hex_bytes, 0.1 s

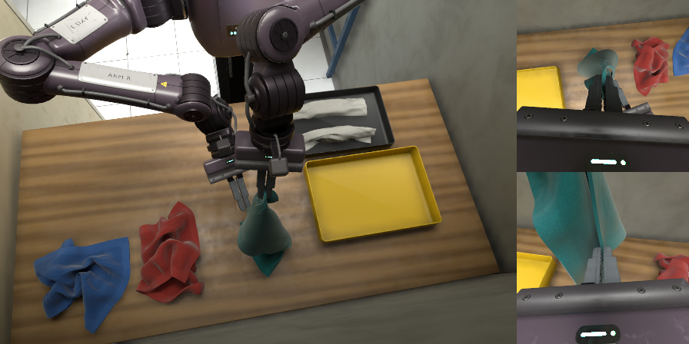R -6 777 193, 33 47 -82, -92 0 -38, 2. L 33 621 181, -3 90 -43, -100 -2 3, 3. Base. Camera 1012, 3 94 33, 100 -3 0

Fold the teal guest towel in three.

800800800800800800FF4800800800800800800FF1800800800
